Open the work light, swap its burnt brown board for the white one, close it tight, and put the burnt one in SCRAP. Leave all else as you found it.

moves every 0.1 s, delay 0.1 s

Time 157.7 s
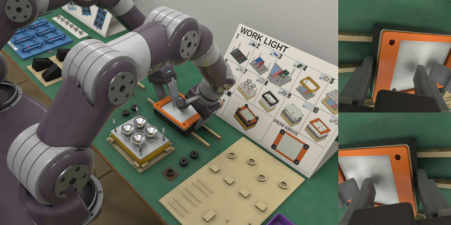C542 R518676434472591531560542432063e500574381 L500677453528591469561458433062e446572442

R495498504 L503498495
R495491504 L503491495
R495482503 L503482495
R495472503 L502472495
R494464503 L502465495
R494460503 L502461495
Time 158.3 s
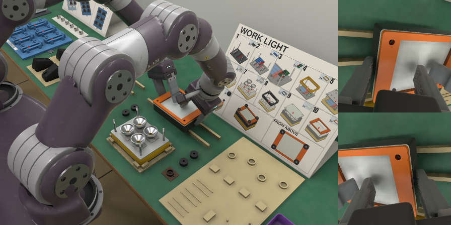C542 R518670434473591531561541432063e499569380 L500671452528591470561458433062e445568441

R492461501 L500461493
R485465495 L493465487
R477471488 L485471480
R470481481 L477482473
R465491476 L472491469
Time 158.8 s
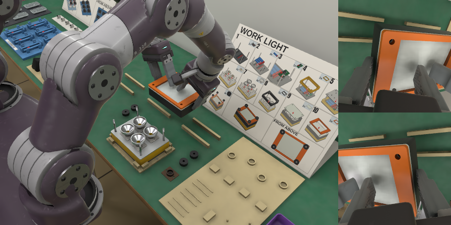C542 R514653431473591531561541432063e493555374 L496653449528591470561459433062e438554435

R463497474 L470498467
R463499474 L470499467
R463499474 L470499468
R463499474 L470499468497501499500
R465501475 L472501469
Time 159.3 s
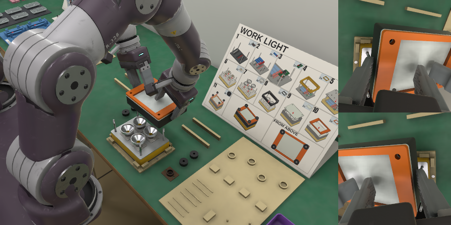C542 R497651417473591532561542432063e483545365 L480651435529591470561458433062e428544427

R469504478501500502500 L475504472
R478508486 L484509480
R487511494 L493511489
R493508499 L499508494
hold
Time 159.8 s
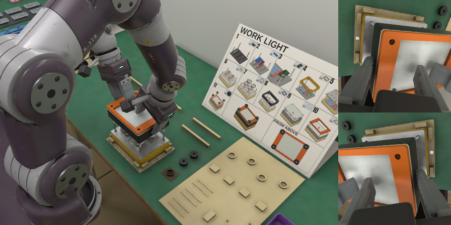C542 R486654407473591532560542432062e478543360 L468654424528591469561458432062e422543422

hold
hold
hold
hold
R497502503502500503500 L503501497499499499500
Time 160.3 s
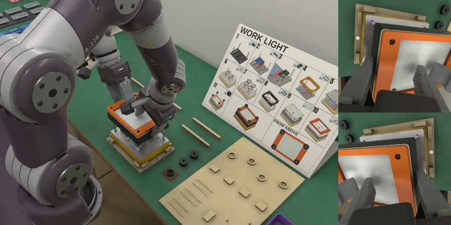C542 R485655407473591532560542432062e478543360 L468655424528591469561458432061e423543422

R497505503503499503500 L502504497500499500500
R496505502 L502505496
R496503502 L502503496
R496501502 L502501496
hold
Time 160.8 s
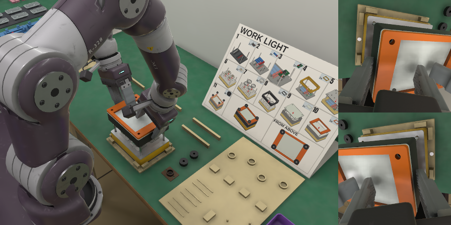C542 R486657407471590532560543433063e479545361 L468657424527592470562460432062e424544423

hold
hold
R496505502 L502505497
R496511502 L502511497
R497514503 L503514497
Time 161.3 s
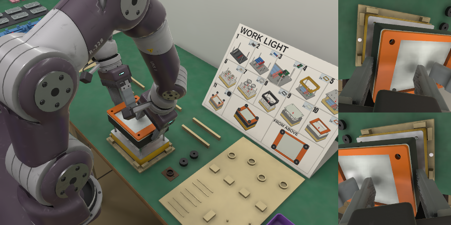C542 R485659407471590532560543433062e479546362 L468659424527592470562460432062e424545423

R497512502 L503512497499499498500
R496512503 L503510496
R496508503 L503507497
R496506502 L502506497
R496506502 L502506496
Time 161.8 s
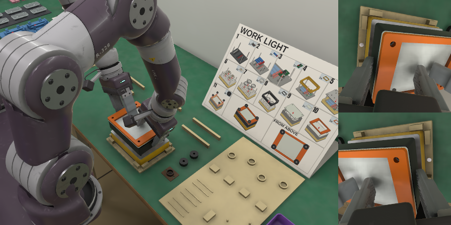C542 R485665407471590532560543433062e482551365 L468665424527592471562460432061e427550425

R496506502 L503506496
R496505502 L503506497
R496508502 L502506497
R497510502 L502508497
R497510501 L502508498
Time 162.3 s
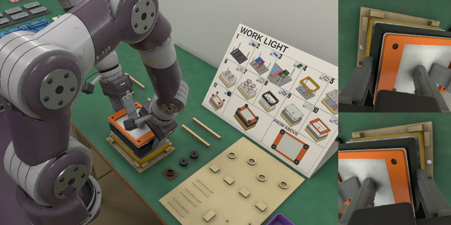C542 R485667407470589534560545434064e483553365 L468667424529591470561458433062e428552426

R499509500499499500507 L500508499
R501509497 L498508501
R503509495 L496507504500500501507
R505509492 L494507507
R507509491 L493507508503500503500
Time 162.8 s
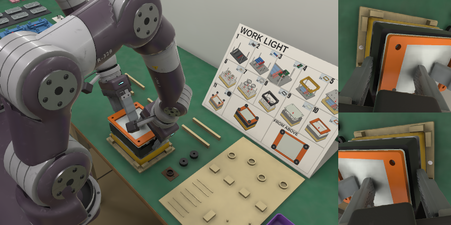C542 R486667407468587536559549436064e484554364 L467667425531589467560455435062e427553427

R506509492 L494507506
R504509494496500497500
hold
hold
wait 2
R509507502496501497500 L505506507502501502500
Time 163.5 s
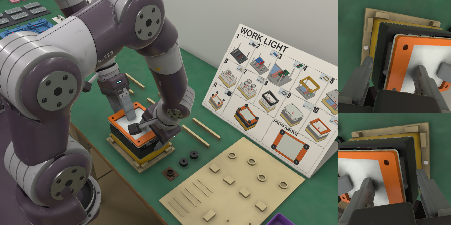C542 R487667405468587536559549435064e485554363 L466667426531589467561455434062e426553428

R515505508495501496500 L511505512
R515502512 L514503512501501501500
R510498509 L511498509500501500500
R505498504 L505498505
R503498502 L502499502
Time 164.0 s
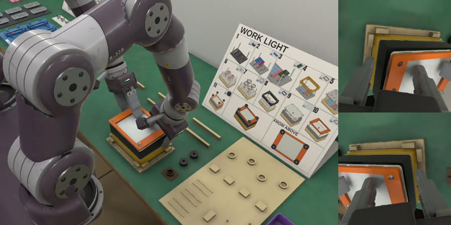C542 R493668409470590532560544433061e487555367 L471669431529590467560456433060e430555431

R501499501 L501499501
R499500500 L500500500
R494500495 L494500495
R488499489 L488500489
R484499486 L484499486
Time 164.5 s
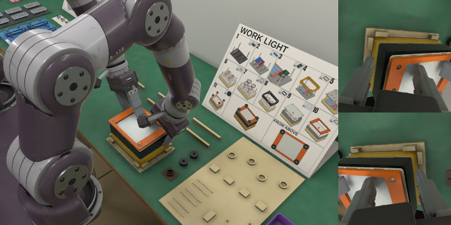C542 R493668409471590532560544433061e487555367 L471669431529590467560456433060e430555431

R485499487 L485499487
R492500492 L491500492
hold
L500500500
hold
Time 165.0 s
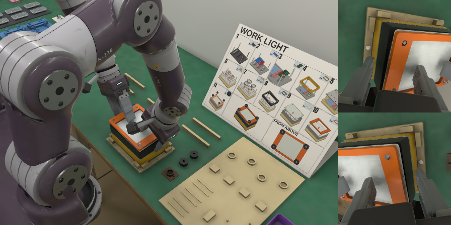C542 R487668405471590533560544433061e484553364 L466669426529590468560456433060e427553428

R500499500 L500499501
R505499505 L506499505
R512500511 L513499510
R513500512 L513500511
R510499509500501500500 L510500509
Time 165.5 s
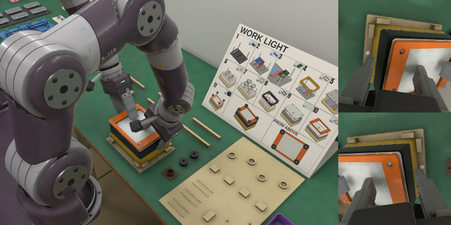C542 R490668407471590532560544433061e486554365 L469669429529590467560456433060e428554429

R505499505 L506499505
R503499503 L503499502
L501499501
R499499499 L499499500
R494499494 L494499495
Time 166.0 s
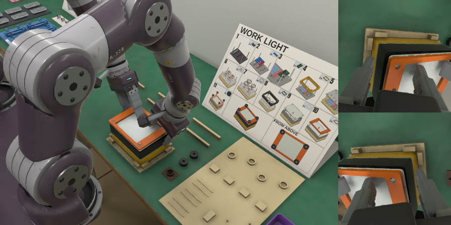C542 R493668410471590532559544432061e487555367 L472669432529590467560456433060e430555431

R488500489 L487500489
R484500486 L484500486
R485499487 L486499487
R491499492 L492499492
hold
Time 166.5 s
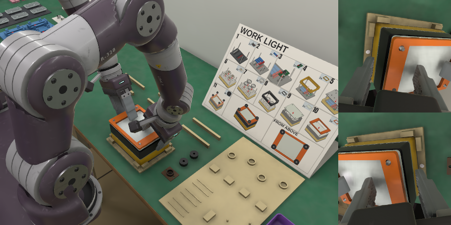C542 R488668405471590533559544432061e484554364 L467669427529590468560456433060e427553428

L499500500
hold
hold
R499501499 L499501499
R500504499 L499504499
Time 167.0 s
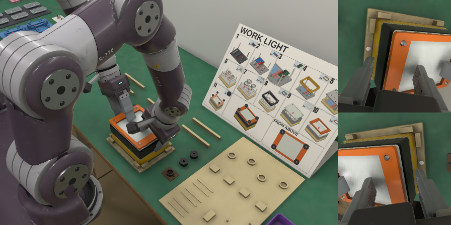C542 R487668405471590533559544432061e484553364 L466669427529590467560456433060e427553428

R500504499 L500504500
R500503499 L500502500
L500501498
R500500498 L500500497
R500499497 L500499497
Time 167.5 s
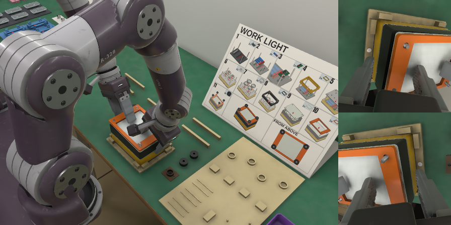C542 R488670405471590533559544432061e484555364 L466670426529590467560456433060e427555428

R500499497
R499497500 L499497500
R498496502 L498496502
R498497502 L498497502
hold
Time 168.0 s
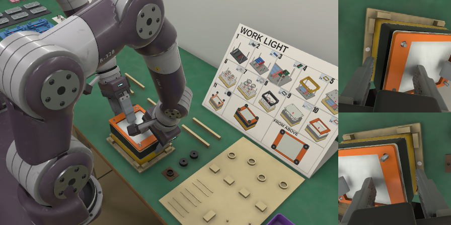C542 R488669404471590533559544432061e484554364 L466670426529590467560456433060e427554428

hold
hold
hold
R499502499 L499501499
R499505499 L499502499
R499505500 L500503500
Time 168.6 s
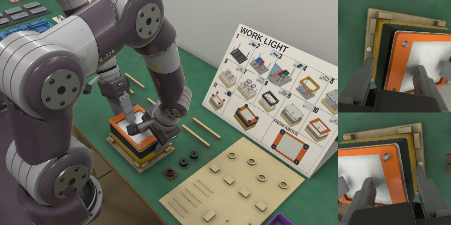C542 R487670405471590533559544432061e484554364 L466670426529590467560456433060e427554428

R500503500 L500502500
R499501499 L499501498
R499500497
R499500496 L498500497
R499498497 L499498497
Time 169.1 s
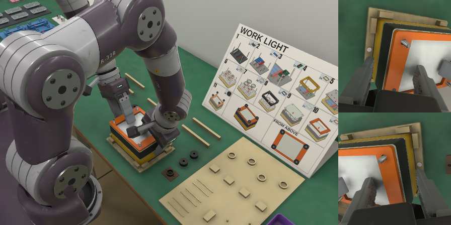C542 R487671404471590533559544432061e485556364 L466671426529590467560456433060e427555428

R499495500 L500496499
R500492503 L500494502
R500494502 L500496503
R500497501
hold
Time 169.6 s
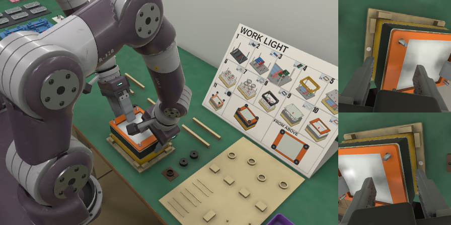C542 R487669405471590533559544432061e484554364 L466669427529590467560456433060e427554428

hold
R501488498 L498488501
R506477497498500498478 L496478505502500501478
R520478497494500494500 L495478516507500505500
R534486497489500490500 L495486526511500510500
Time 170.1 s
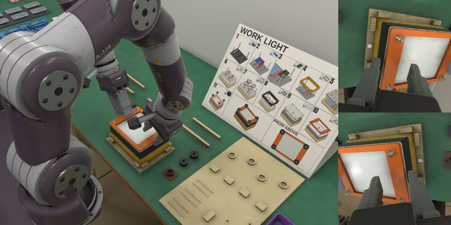C542 R490663404473591531560541431039e483550362 L465664428528591470561459432038e425550427

R544492499486500488500 L496492533513500513500
R546495500486500488500 L496495535514500513500
R545500499486500487500 L495499535515500513500
R542505498486500487500 L495505532515500512500
R530520498490500490500 L496520523511500509500
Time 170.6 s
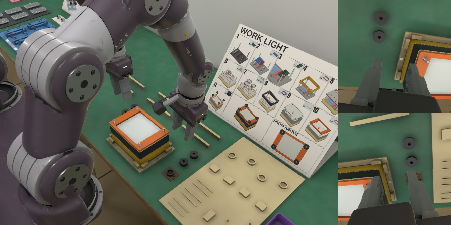C542 R512661403493599507566510425039e487547367 L463661445507599492566489426038e429544429

R516534499495500494500 L499534514507500505500
R506536500498500497500 L499535506
R502528500 L499527501
R499516498 L499514499
L499504499
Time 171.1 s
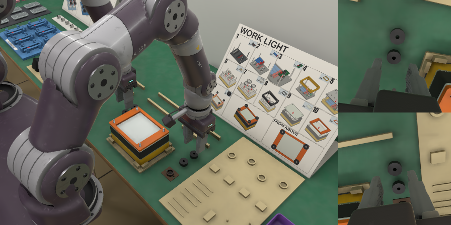C542 R519676403499600500566500425039e493558375 L462676451500600499566499425038e438554433

hold
hold
R501511501
R501522501
R500524500
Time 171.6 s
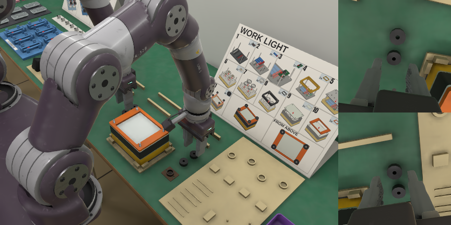C542 R519679403500600500566500425039e494560377 L462676451500600500566500425038e438555434

R500518499
R499510499
R499504499
hold
hold
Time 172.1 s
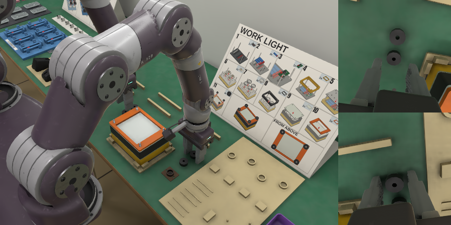C542 R519686403500600500566500425039e497567379 L462676451500600500566500425038e438555434

R500499500500500500478
hold
hold
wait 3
R499489499
R499477499
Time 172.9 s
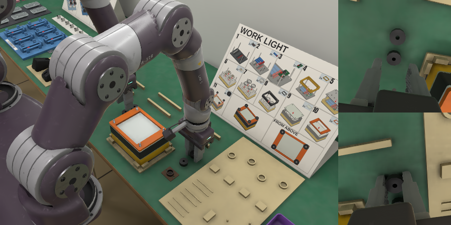C542 R519686403500600500566500425025e497567379 L462676451500600500566500425038e438555434

R499464500
R499456499
R497452501
R492454502
R480464507
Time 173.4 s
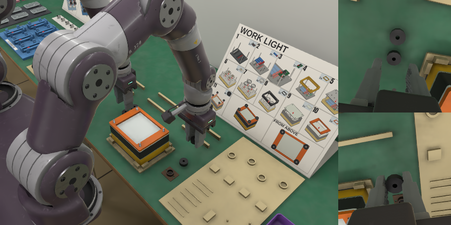C542 R519668403501600501566500425025e491553373 L462676451500600500566500425038e438555434

R469476511
R463488514
R463495515
R468499512
R476500509
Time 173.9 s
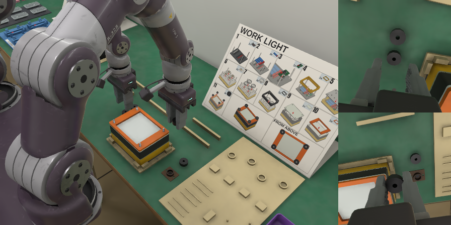C542 R503657410501600500566499425025e478545373 L462676451500600500566500425038e438555434

R486500504
hold
hold
hold
R497508498
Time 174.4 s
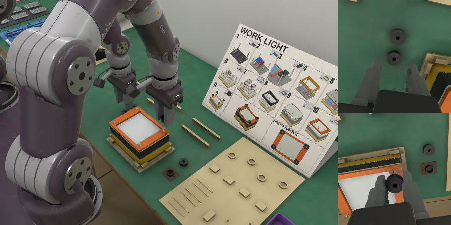C542 R498657411500600500566500425025e476545374 L462676451500600500566500425038e438555434

R495516496
R495516496
R497512497
R499507499
hold
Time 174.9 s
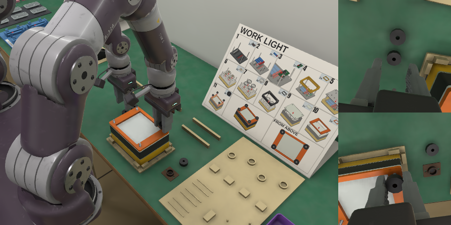C542 R496663410500600500566500425025e477548376 L462676451500600500566500425038e438555434

R499501499
hold
hold
hold
R499500499500475500500
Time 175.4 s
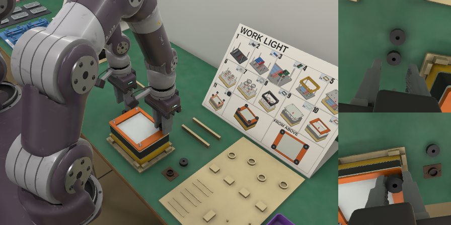C542 R496664410500600500566500425025e477549377 L462676451500600500566500425038e438555434

R500500499500450500500
R500501499500440500500
R500501499500439499500
R500501499500439499500
R500501499500439499500
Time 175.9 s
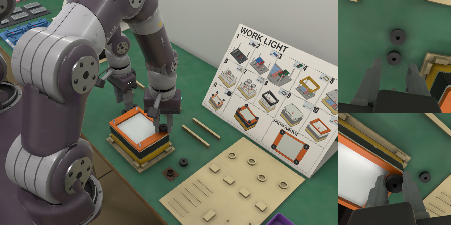C542 R497665410500600500600500506025e478549377 L462676451500600500566500425038e438555434

R500501499500439499500
R500500500500439499500
R499499500500438500500
R499499500500445500500
R500499499500487499500
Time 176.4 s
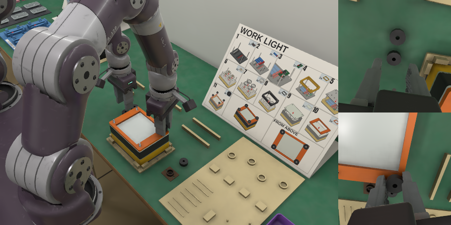C542 R497665410500600500540501591025e478550377 L462676451500600500566500425038e438555434

R499499499500531499500
R499499499501554500500
R499499499501559501500
R499499499501560501500
R499499499500559500500
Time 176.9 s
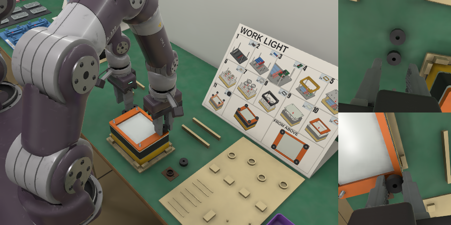C542 R497666410500600500587500549025e478550377 L462676451500600500566500425038e438555434

R499499499500559501500
R498499499500559501500
R498499499500560501500
R499499500500560501500
R499499500500560501500
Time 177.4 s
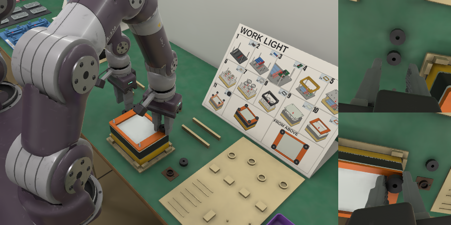C542 R497666410501600500584499446025e478549377 L462676451500600500566500425038e438555434

R499499500501560501500
R499499500501559501500
R499499500501559501500
R499499500501560501500
R499499501501560501500
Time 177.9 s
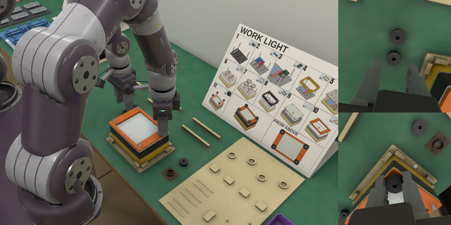C542 R497666410500600499491499400025e478550377 L462676451500600500566500425038e438555434

R499499501501560500500
R499499500501559500500
R500499500501559500500
R500499500500560500500
R500499500500560500500
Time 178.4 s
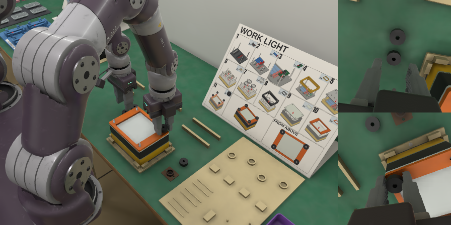C542 R497666411500600500407500462025e478550377 L462676451500600500566500425038e438555434

R500499500501552500510
R499499499501511500500
R499499498500466500500
R499499498499443499500
R500499499500438499500
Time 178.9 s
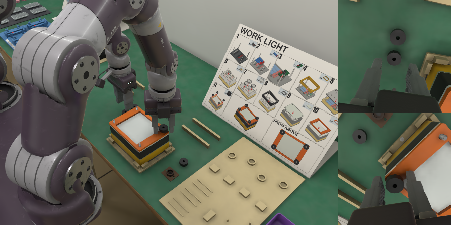C542 R497666410500600500402500481035e478550377 L462676451500600500566500425038e438555434

R499499499500438500500
R499499499500438500500
R500499500500439500500
R500499500500439499500
R500499499500439499500
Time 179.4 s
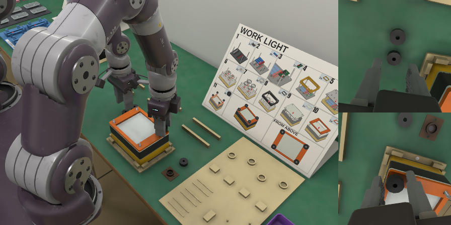C542 R497665411500600500486500401035e478550377 L462676451500600500566500425038e438555434

R499499499500438500500
R499499499500439500500
R499500499500439499500
R500500499500439499500
R500499499500438499500
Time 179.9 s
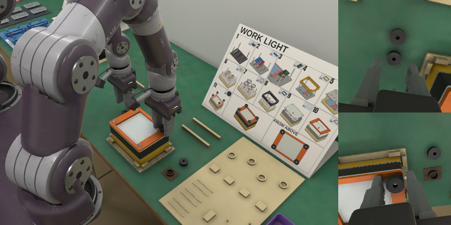C542 R497666410500600500577500436035e478550377 L462676451500600500566500425038e438555434

R500499499500438500500
R499499499500439500500
R499499499500439499500
R499499499500439499500
R499499499500438499500
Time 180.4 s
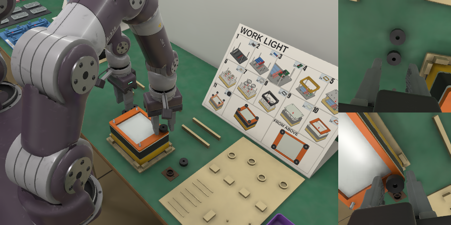C542 R497665410500600500591500541035e478550377 L462676451500600500566500425038e438555434

R500499500500438499500
R500499499500439499500
R500500499500439499500
R499500499500439500500
R499499499500439500500
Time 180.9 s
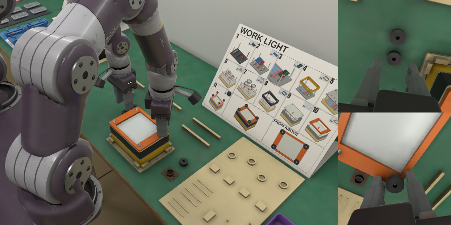C542 R497666410500600500491500600035e478550377 L462676451500600500566500425038e438555434

R500499499500439499500
R500499499501442499500
R499499499500463500500
R499499499500486500500
hold
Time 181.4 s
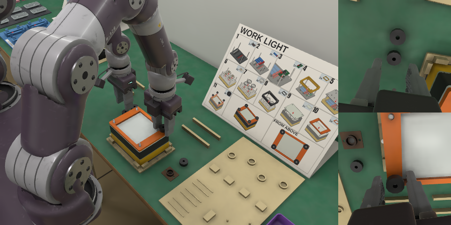C542 R497665410500600500424500565035e478550377 L462676451500600500566500425038e438555434

hold
R500499499500526500482
R500499499500551500500
R499500500500561501500
R499500500500561501500
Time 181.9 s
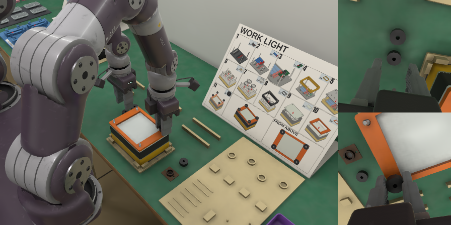C542 R497665410500600500461500592024e478550377 L462676451500600500566500425038e438555434

R499500500500562500500
R499500499500562500500
R499500499501561500490
R499500499501561501500
R499500499501562501500
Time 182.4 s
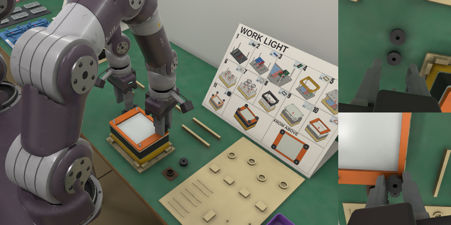C542 R497665410501600500566500576024e478550377 L462676451500600500566500425038e438555434

R499500499500562501500
R499500499500561501500
R499500499500561501500
R499500499500561501500
R499500499500562501500
